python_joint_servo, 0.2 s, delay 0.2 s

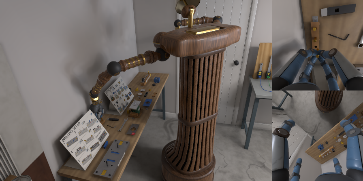R joints 62 104 -77 131 109 -90 25, 498 -230 531, 0 0 -100, 71 71 -1, 195, tips 0 -110 179, 109 0 179, 0 109 179, -109 0 179. L joints 97 92 -136 84 95 -44 73, 324 835 100, 0 5 -100, -2 -100 -5, 6, tips 0 12 178, 13 0 179, 0 -13 178, -13 1 179. Torso joints 525. Base. Camera -1283 1136 1195, 81 -37 -46, -45 -89 -8
right.servo_j([1.089, 1.820, -1.350, 2.280, 1.902, -1.575, 0.434])
right.gripper.move(0.195)
right.move_thumb(0.000, -0.110, 0.179)
right.move_index(0.109, 0.000, 0.179)
right.move_middle(0.000, 0.109, 0.179)
right.move_ring(-0.109, 0.000, 0.179)
left.servo_j([1.699, 1.613, -2.370, 1.469, 1.665, -0.764, 1.280])
left.gripper.move(0.006)
left.move_thumb(0.000, 0.012, 0.178)
left.move_index(0.013, 0.000, 0.179)
left.move_middle(0.000, -0.013, 0.178)
left.move_ring(-0.013, 0.001, 0.179)
torso.move(0.525)
base.move(0.000, 0.000, 0.000)

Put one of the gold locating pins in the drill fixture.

left.servo_j([1.684, 1.609, -2.363, 1.465, 1.665, -0.773, 1.284])
left.gripper.move(0.000)
left.move_thumb(0.000, 0.000, 0.170)
left.move_index(-0.007, 0.000, 0.166)
left.move_middle(0.000, 0.006, 0.166)
left.move_ring(0.007, 0.000, 0.166)
base.move(0.000, 0.000, 0.008)
